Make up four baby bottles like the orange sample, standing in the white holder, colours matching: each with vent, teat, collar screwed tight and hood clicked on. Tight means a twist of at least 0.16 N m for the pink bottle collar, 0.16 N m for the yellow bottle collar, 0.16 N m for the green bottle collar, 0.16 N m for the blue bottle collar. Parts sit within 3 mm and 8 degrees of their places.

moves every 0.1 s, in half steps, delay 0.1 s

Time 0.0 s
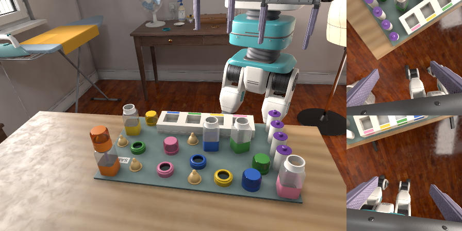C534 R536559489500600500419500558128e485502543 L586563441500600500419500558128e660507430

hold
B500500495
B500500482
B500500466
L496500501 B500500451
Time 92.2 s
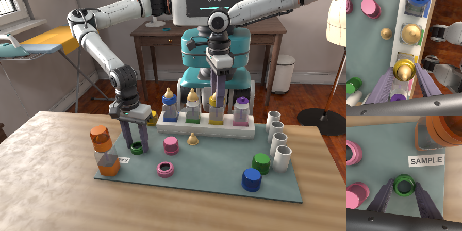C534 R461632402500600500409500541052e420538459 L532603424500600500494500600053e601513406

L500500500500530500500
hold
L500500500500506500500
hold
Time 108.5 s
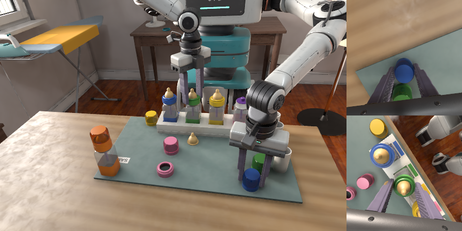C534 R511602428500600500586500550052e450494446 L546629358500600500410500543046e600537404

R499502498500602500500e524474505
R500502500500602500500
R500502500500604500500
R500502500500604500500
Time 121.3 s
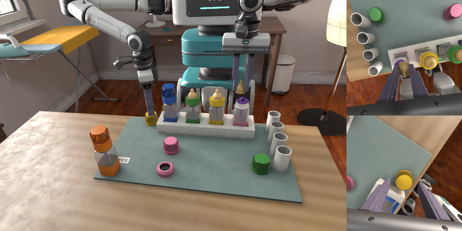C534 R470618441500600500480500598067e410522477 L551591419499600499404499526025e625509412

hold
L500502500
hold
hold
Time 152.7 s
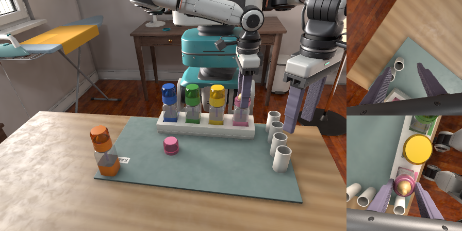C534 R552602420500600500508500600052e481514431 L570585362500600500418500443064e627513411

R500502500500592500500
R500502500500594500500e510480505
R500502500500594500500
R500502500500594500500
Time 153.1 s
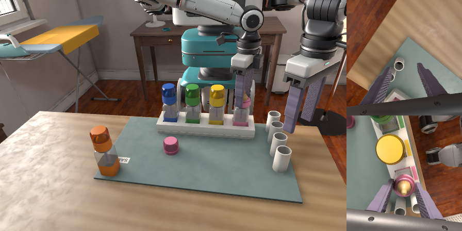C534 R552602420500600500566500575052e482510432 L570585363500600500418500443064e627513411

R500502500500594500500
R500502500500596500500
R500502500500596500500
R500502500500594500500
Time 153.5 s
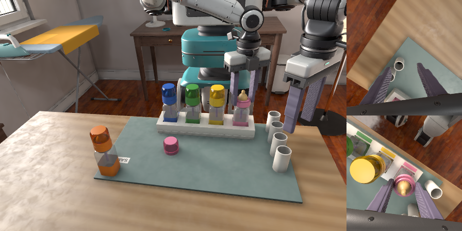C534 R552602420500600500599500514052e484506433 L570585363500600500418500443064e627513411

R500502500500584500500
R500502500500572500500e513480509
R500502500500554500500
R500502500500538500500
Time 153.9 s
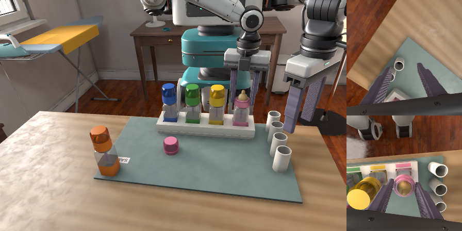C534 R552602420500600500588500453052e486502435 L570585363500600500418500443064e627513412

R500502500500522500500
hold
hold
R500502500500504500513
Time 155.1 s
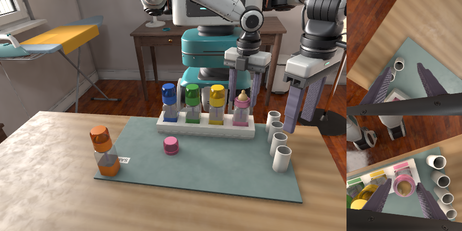C534 R552603420500600500578500438065e487501436 L570585362500600500418500443064e627513412

R500474500
R500448500500498500500
R498422499500494500500
R488410495500484500500
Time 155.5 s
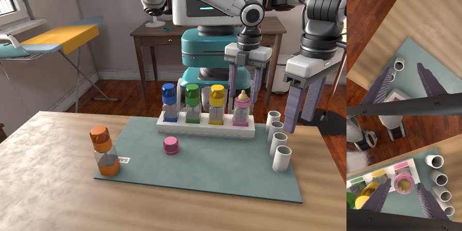C534 R552597420500600499578500438065e486498437 L570585362500600500418500443064e627513412

R466422489500450500500
R445446482502416499500
R433478477502398499500
R428502475501394502500
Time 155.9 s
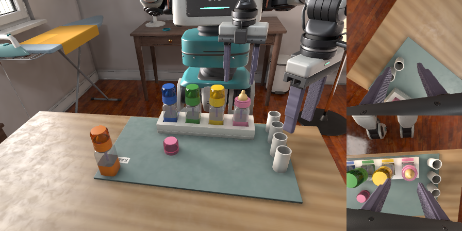C534 R546581417500600500595499470065e476494439 L570585363500600500418500443064e627513412

R429516477501392502500
R429520477500392500500
R429520477500392500500e439532505
R429520477498390501503e444530508
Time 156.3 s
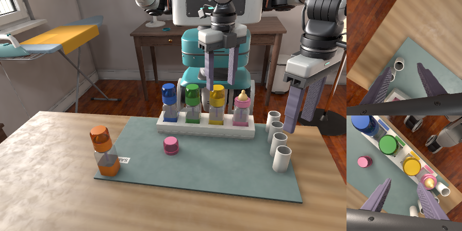C534 R530583412501600500588499548065e460502438 L570585362500600500418500443064e627513412

R429520477498390501500e445532510
R429520477501392502500
R431520476501392502500
R431520476500392500500
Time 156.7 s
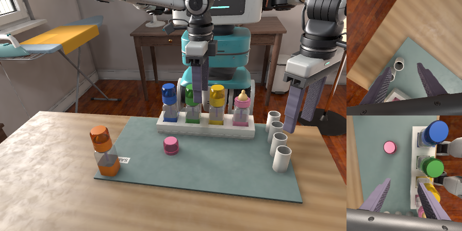C534 R514587407500600500524500597068e448509440 L570585362500600500418500443064e627513412

R429522477500392500500
R429528477498392501500e460526520
R433548477498398501500e466528518
R440568480501408502500
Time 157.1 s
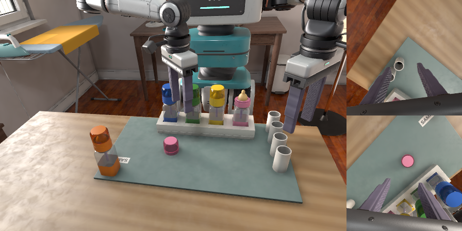C534 R499592402501600500446500584068e437516444 L570585363500600500418500443064e627513412

R461586486501436502500
R479594493498468501500
R493580498498488501500
R498558501
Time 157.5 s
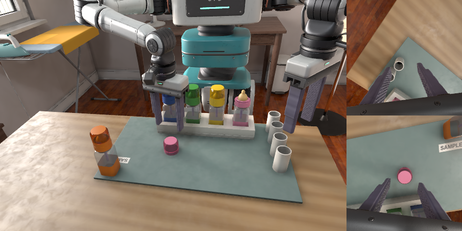C534 R490610399500600500413500549068e433526445 L570585362500600500418500443064e627513412

R502532499
hold
R500500500500500500500
hold
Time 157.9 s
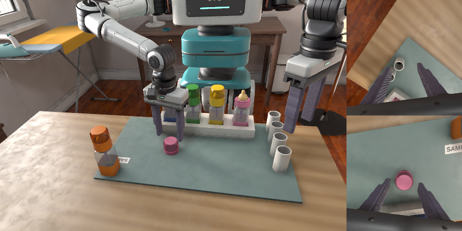C534 R490618399500600500412500548068e434530445 L570585362500600500418500443064e627513412

R500502500
R500520500
R500540500
R500548500
R500546500500500500460
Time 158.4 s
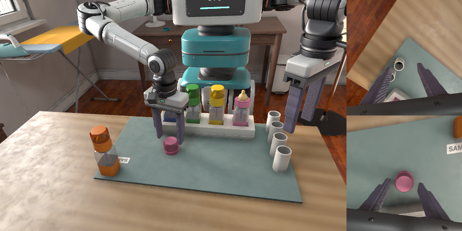C534 R490622399500600500412500548068e435532444 L570585363500600500418500443064e627513412

R500530500500500500460
R500512500498500501460
R500502500498500501460
R500500500500500500490
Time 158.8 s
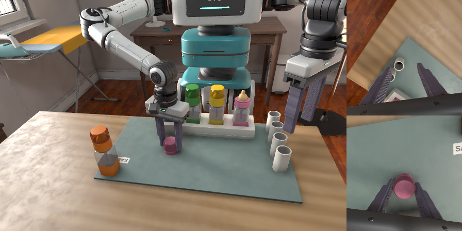C534 R490629398500600500412500548049e436536444 L570585362500600500418500443064e627513412

R500500500500500500490
R502500499500500500490
R500500500500500500490
R500500500
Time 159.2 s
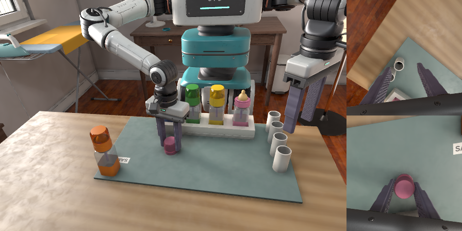C534 R490629398499600500412500548046e436536444 L570585362500600500418500443064e627513411

hold
R500496500
R500476500
R500452500
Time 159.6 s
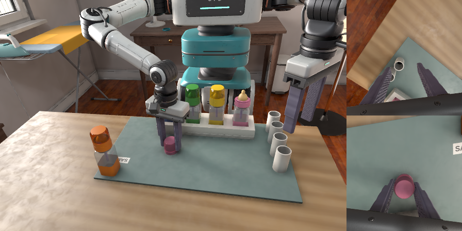C534 R490628399499600500412500548045e436536444 L570585362500600500418500443064e627513412

R500424500
R502406501e493446506
R509400504502500499500
R519402507
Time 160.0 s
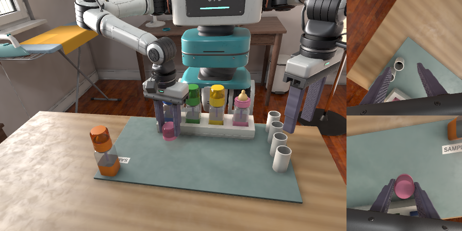C534 R490611399500600499412500548045e434528445 L570586363500600500418500443064e627513412

R534408511
R553416518
R569430524
R580446527
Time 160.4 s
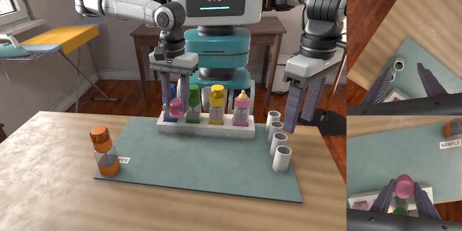C534 R499591402500600500412500548045e436518445 L570585362500600500418500443064e627513412

R587462529
R594474529
R596480531e568476474
R596480531
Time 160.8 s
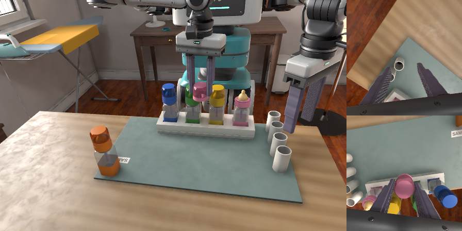C534 R519584408499600500412499548045e448512439 L570585362500600500418500443064e627513412

R597482533
R597486533
R596494531
R590504530
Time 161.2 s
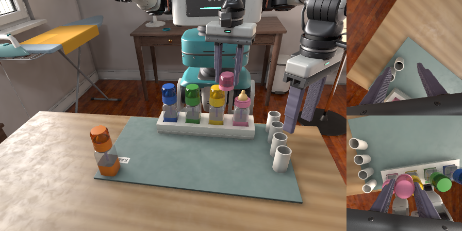C534 R540580415499600500412499548045e465508434 L570585362500600500418500443064e627513412

R567518523
R539528512
R516522504
hold
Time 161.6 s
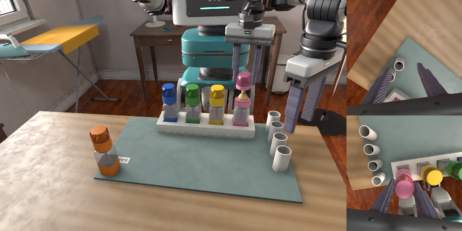C534 R552584420499600500412499548045e478510432 L570585362500600500418500443064e627513411

hold
R500500500
R500502500
R500518500
R500536500
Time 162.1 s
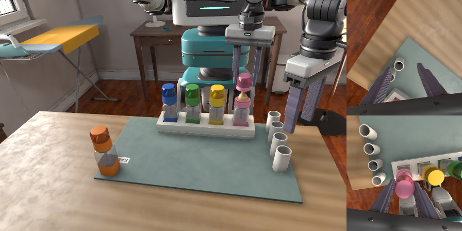C534 R552585420500600500412500548045e479510432 L570585362500600500418500443064e627513412

R501544498
R499546498
R500538500
R501528502
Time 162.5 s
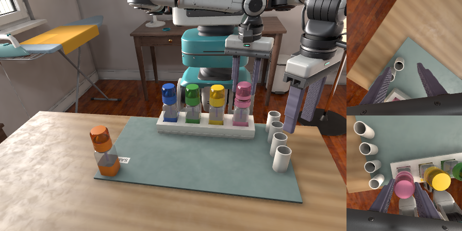C534 R552593419500600500412500548047e479515431 L570585362500600500418500443064e627513412

R500530500
R500530500
hold
hold
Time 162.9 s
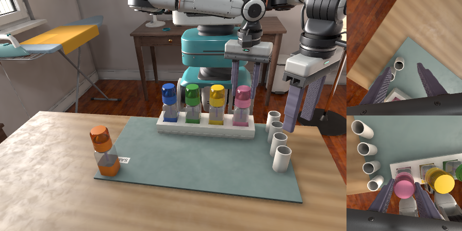C534 R552596419500600499412500548049e479516431 L570585363500600500418500443064e627513411

R500520500
R500510500
R500500500
R501492502
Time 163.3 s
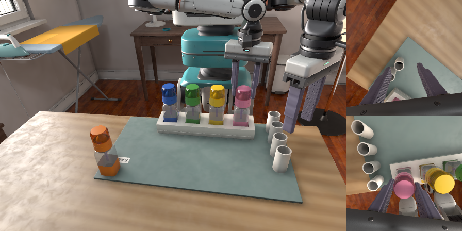C534 R552596419500600499412500548049e480516431 L570586363500600500418500443064e627513412

R501490502
hold
hold
hold
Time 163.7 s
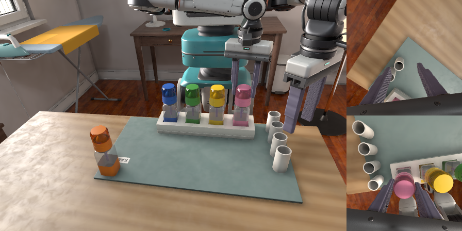C534 R552595419500600500412500548050e479515431 L570585362500600500418500443064e627513412

R501504502
R501508502502500499514
hold
hold
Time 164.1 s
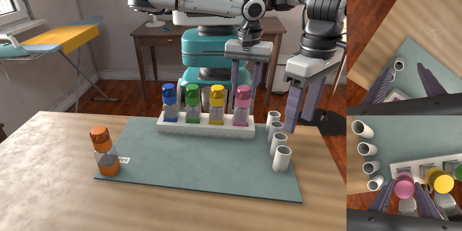C534 R552596419500600500412500548050e479516431 L570585362500600500418500443064e627513412

hold
hold
hold
R499498498
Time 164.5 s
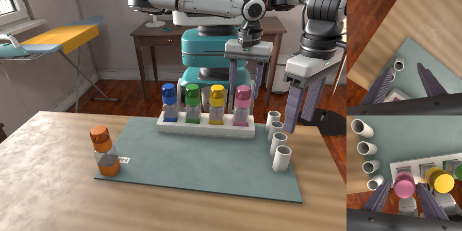C534 R553596420500600500412500548064e479516431 L570585363500600500418500443064e627513412

R499482498
R498460499
R494436502e490462509
R487422504e485454513
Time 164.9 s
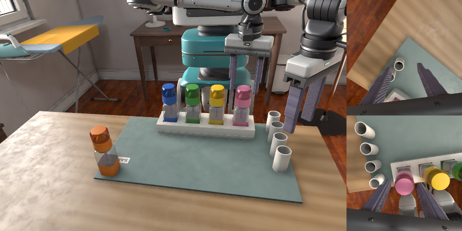C534 R552590419500600500412500548064e479514431 L570585362500600500418500443064e627513412

R467422507
R447434511
R429456514
R422478518
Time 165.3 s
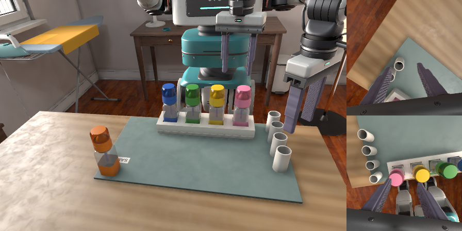C534 R544574421500600500412500548064e471505434 L570585362500600500418500443064e627513412

R434490517
R451494510
R474496505
hold
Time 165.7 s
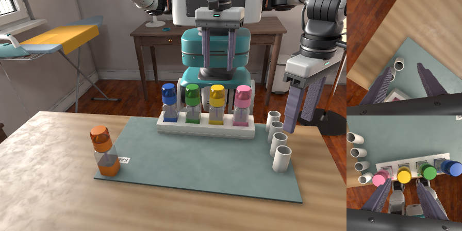C534 R531572424500600500412500548064e457504438 L570585363500600500418500443064e627513412

hold
hold
hold
hold
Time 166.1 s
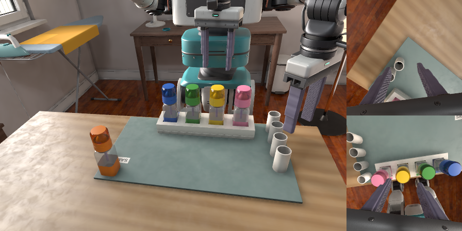C534 R530571424500600500412500548064e457504438 L570585362500600500418500443064e627513412

hold
hold
hold
hold
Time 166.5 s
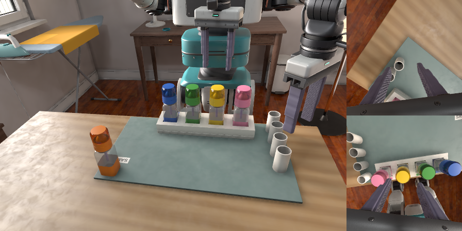C534 R530571424500600500412500548064e457504438 L570585362500600500418500443064e627513412

hold
hold
hold
hold
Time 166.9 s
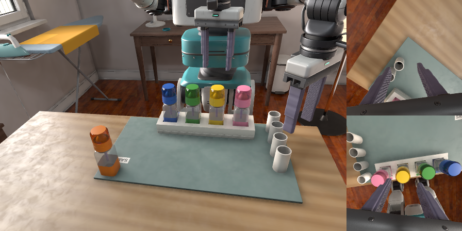C534 R530571424500600500412500548064e457504438 L570585362500600500418500443064e627513412

done
